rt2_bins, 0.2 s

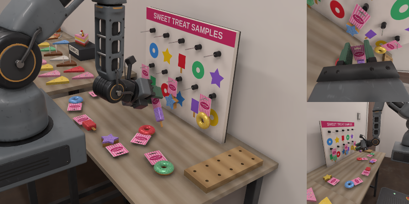R 496 86 132, 91 14 -39, 37 -70 61, 33. Camera -63 -700 571, 52 73 -43, 82 -57 3

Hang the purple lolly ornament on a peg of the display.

0 135 119 130 152 118 112 177
